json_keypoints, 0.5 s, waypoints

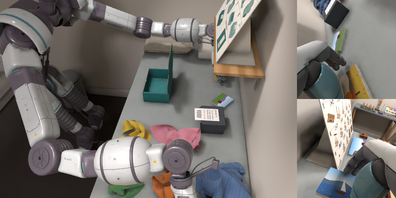R 827 -659 945, 28 -5 -96, -3 -100 4, 65, tips 21 15 153, 30 97 154, 6 104 155. L 919 254 836, 36 2 -93, -6 100 0, 119, tips 21 12 152, 30 -129 154, 6 -129 154. Base. Camera 774 -872 1728, -19 68 -71, 98 21 -7
{"right": {"points": [793.8, -653.3, 1060.3, 828.9, -616.9, 943.4, 826.0, -702.0, 947.1], "thumb": [20.9, 14.7, 153.1], "index": [29.8, 96.5, 154.0], "middle": [5.7, 104.2, 154.8]}, "left": {"points": [875.8, 251.0, 947.8, 914.7, 323.1, 836.0, 923.7, 184.4, 836.0], "thumb": [21.0, 12.4, 152.0], "index": [30.3, -129.1, 153.7], "middle": [5.6, -128.8, 154.2]}, "base": [0.0, 0.0, 0.000]}

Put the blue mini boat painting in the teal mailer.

{"right": {"points": [676.4, -546.5, 1098.8, 695.7, -505.2, 982.3, 722.0, -570.8, 984.9], "thumb": [20.1, 26.8, 152.2], "index": [29.7, 95.0, 153.7], "middle": [6.3, 93.4, 152.9]}, "left": {"points": [875.8, 250.8, 948.7, 914.8, 323.1, 837.0, 923.8, 184.4, 836.9], "thumb": [21.1, 12.4, 152.0], "index": [30.2, -128.2, 153.5], "middle": [5.6, -128.5, 154.2]}, "base": [-0.1, 0.1, 0.000]}
